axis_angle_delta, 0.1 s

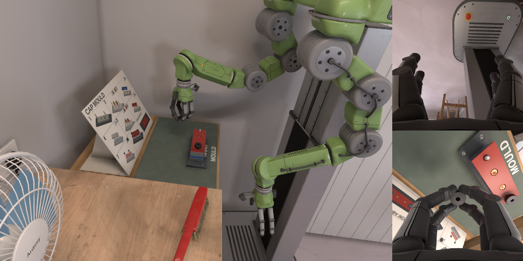R 415 -153 936, 0 0 -100, -67 75 0, 2, tips 19 -8 146, 18 10 146, -18 10 146, -18 -9 146. L 96 189 696, -17 0 -99, 0 -100 0, 126, tips 18 74 147, 18 -74 147, -18 -74 147, -18 74 147. Base. Camera 497 877 1520, -13 -84 -53, -99 9 10

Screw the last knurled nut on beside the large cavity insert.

right position: -0.1 0.1 0.1; rotation: -0.79 -0.61 -0.07 0.1; gripper: 0.0; thumb: 0.0 0.5 -0.2; index: 0.2 -0.7 -0.3; middle: 0.2 -0.5 -0.2; ring: 0.2 0.5 -0.2
left position: 0.0 0.1 0.0; rotation: -0.63 -0.77 0.05 0.1
base: -1.8 1.0 -4.2
